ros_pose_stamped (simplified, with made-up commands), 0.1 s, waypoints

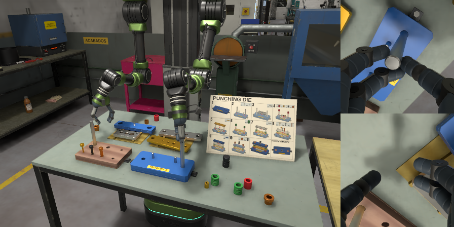R 455 -278 972, 0 0 -100, -77 64 0, 38, tips 0 -28 145, 12 27 147, -12 27 147. L 661 209 1050, -16 1 -99, 91 39 -15, 2, tips 0 11 144, 12 -17 147, -12 2 142. Base. Camera 1504 453 1540, -87 -29 -40, -31 95 -2
right_pose: {position: {x: 0.4548, y: -0.2779, z: 0.9720}, orientation: {x: -0.425, y: 0.905, z: 0.000, w: 0.001}}
right_gripper: {position: 0.0383}
right_thumb: {thumb_x: 0.0000, thumb_y: -0.0281, thumb_z: 0.1450}
right_index: {index_x: 0.0115, index_y: 0.0274, index_z: 0.1472}
right_middle: {middle_x: -0.0115, middle_y: 0.0272, middle_z: 0.1468}
left_pose: {position: {x: 0.6607, y: 0.2095, z: 1.0502}, orientation: {x: -0.553, y: -0.830, z: 0.042, w: 0.068}}
left_gripper: {position: 0.0016}
left_thumb: {thumb_x: 0.0000, thumb_y: 0.0114, thumb_z: 0.1441}
left_index: {index_x: 0.0115, index_y: -0.0172, index_z: 0.1468}
left_middle: {middle_x: -0.0115, middle_y: 0.0025, middle_z: 0.1420}
base: {forward: 0.0000, left: 0.0000, turn_left: 0.000}

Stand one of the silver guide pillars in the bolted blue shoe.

right_pose: {position: {x: 0.4550, y: -0.2782, z: 0.9719}, orientation: {x: -0.425, y: 0.905, z: 0.000, w: 0.001}}
right_gripper: {position: 0.0381}
right_thumb: {thumb_x: 0.0000, thumb_y: -0.0284, thumb_z: 0.1450}
right_index: {index_x: 0.0115, index_y: 0.0272, index_z: 0.1472}
right_middle: {middle_x: -0.0115, middle_y: 0.0267, middle_z: 0.1471}
left_pose: {position: {x: 0.6606, y: 0.2098, z: 1.0486}, orientation: {x: -0.552, y: -0.830, z: 0.042, w: 0.068}}
left_gripper: {position: 0.0071}
left_thumb: {thumb_x: 0.0000, thumb_y: 0.0148, thumb_z: 0.1441}
left_index: {index_x: 0.0115, index_y: -0.0202, index_z: 0.1468}
left_middle: {middle_x: -0.0115, middle_y: -0.0010, middle_z: 0.1420}
base: {forward: 0.0005, left: -0.0002, turn_left: 0.000}
